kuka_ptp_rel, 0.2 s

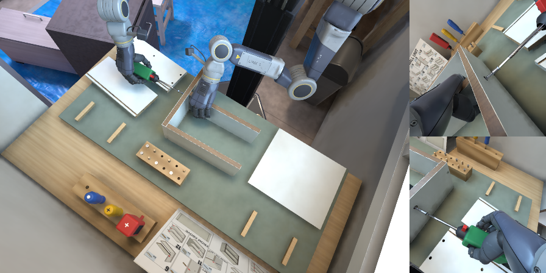R joints 74 67 -101 96 75 -64 28, 415 -243 109, -42 27 -87, 91 8 -42, 36, tips 15 18 124, 21 69 125, 4 69 126, -13 69 122, -28 68 109. L joints -1 19 -61 95 -19 -93 55, 400 -6 70, -2 16 -99, -100 1 2, 10, tips 8 -34 123, 21 -59 125, 5 -58 125, -13 -57 122, -28 -56 109. Torso joints 683. Base. Camera 751 179 840, -33 -14 -93, -55 83 7

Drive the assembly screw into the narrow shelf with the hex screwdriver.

R: PTP_REL {A1 -0.31, A2 -0.08, A3 0.01, A4 0.19, A5 -0.27, A6 -0.03, A7 0.55}
R: GRIP(21.6)
L: GRIP(0.0)
